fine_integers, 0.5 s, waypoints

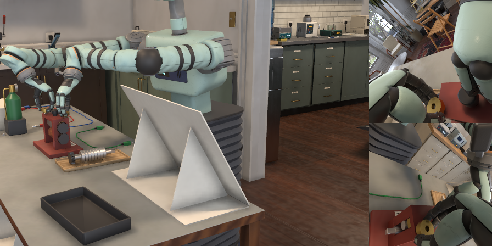R 576 -133 140, 1 0 -100, -51 86 0, 20, tips 14 22 104, 18 56 105, 3 55 104. L 560 -28 140, 0 0 -100, -82 -57 0, 20, tips 12 -22 104, 17 -56 105, 3 -55 104. Base. Camera 1356 1342 496, -68 -68 -25, -71 71 0
57642,-13263,13986,-8365,30200,2,2049,1420,2243,10435,1779,5610,10540,294,5494,10434,55977,-2776,14033,-27808,14617,-83,2007,1198,-2238,10384,1720,-5558,10498,269,-5451,10443,0,0,0

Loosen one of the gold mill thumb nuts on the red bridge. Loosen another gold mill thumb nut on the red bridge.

57676,-13167,14028,-3042,31249,-94,2399,1435,2120,10438,1740,5814,10549,277,5753,10454,56075,-2791,14045,-24838,19285,45,2334,1133,-2104,10401,1763,-5737,10509,280,-5571,10467,57,-27,10
